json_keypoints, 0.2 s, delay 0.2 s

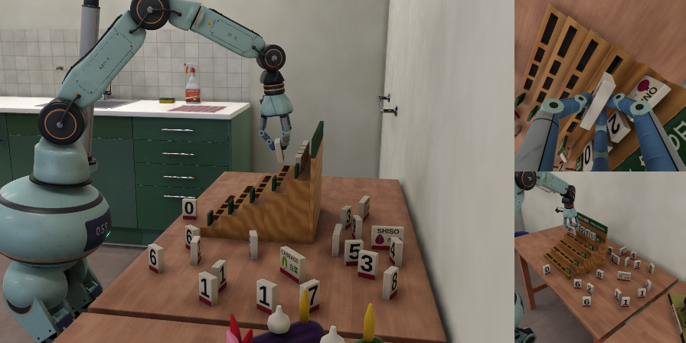R 537 207 1035, 12 5 -99, 99 6 12, 17, tips 0 -21 147, 12 7 146, -11 8 146. Base. Camera 754 -1328 1333, -18 95 -24, 98 18 0
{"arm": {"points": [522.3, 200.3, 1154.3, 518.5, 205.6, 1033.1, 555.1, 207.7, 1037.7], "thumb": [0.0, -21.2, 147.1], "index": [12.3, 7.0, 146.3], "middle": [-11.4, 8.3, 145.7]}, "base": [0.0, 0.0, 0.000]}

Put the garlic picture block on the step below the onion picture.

{"arm": {"points": [533.8, 236.3, 1137.7, 539.2, 243.7, 1017.5, 560.9, 243.7, 1020.5], "thumb": [0.0, -14.2, 144.6], "index": [10.2, 3.8, 144.8], "middle": [-6.8, 2.7, 143.1]}, "base": [0.1, -0.2, 0.000]}
